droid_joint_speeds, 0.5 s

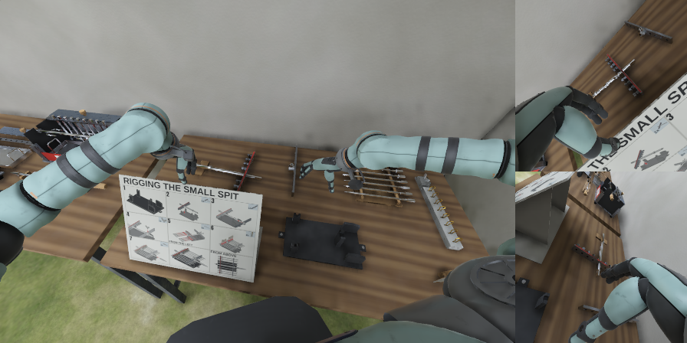R joints 44 86 -64 114 90 -37 11, 421 -300 222, -1 1 -100, 77 64 0, 81, tips 13 -10 103, 18 89 104, 3 90 105. L joints 62 35 -50 98 89 -106 75, 484 66 290, -22 9 -97, -90 38 23, 31, tips 12 -17 104, 18 -61 105, 4 -62 105. Torso joints 386. Base. Camera 79 -21 716, 65 -17 -74, -25 -97 0

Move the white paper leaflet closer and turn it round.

[0.00, 0.00, 0.00, 0.00, 0.00, 0.00, 0.01, 0.00, 0.000, 0.000, 0.000, 0.000, 0.000, 0.000, 0.000, 0.000, 0.000, -0.01, 0.02, -0.01, 0.02, 0.03, -0.01, -0.04, 0.61, 0.000, 0.000, 0.000, 0.000, 0.000, 0.000, 0.000, 0.000, 0.000, 0.000, 0.000, 0.000, 0.000]
